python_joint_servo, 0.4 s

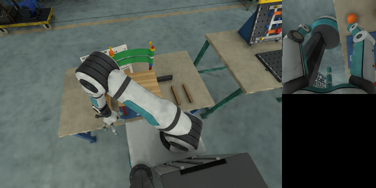R joints -53 55 112 9 30 115, 269 311 118, -24 -18 -96, 34 -93 9, 148, tips 0 -80 147, 79 -25 147, 49 67 147, -48 67 147, -80 -26 147. Torso joints 804. Base. Head -12 62. Camera 4 176 1031, 46 -10 -88, -21 -98 0
arm.servo_j([-0.922, 0.956, 1.950, 0.159, 0.529, 2.004])
arm.gripper.move(0.148)
arm.move_thumb(0.000, -0.080, 0.147)
arm.move_index(0.079, -0.025, 0.147)
arm.move_middle(0.049, 0.067, 0.147)
arm.move_ring(-0.048, 0.067, 0.147)
arm.move_little(-0.080, -0.026, 0.147)
torso.move(0.804)
base.move(0.000, 0.000, 0.000)
head.move(-0.210, 1.082)

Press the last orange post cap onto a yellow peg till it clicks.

arm.servo_j([-0.905, 0.999, 1.898, 0.062, 0.337, 2.020])
arm.gripper.move(0.120)
arm.move_thumb(0.000, -0.070, 0.147)
arm.move_index(0.062, -0.020, 0.147)
arm.move_middle(0.038, 0.053, 0.147)
arm.move_ring(-0.038, 0.053, 0.147)
arm.move_little(-0.063, -0.021, 0.147)
head.move(-0.208, 1.082)
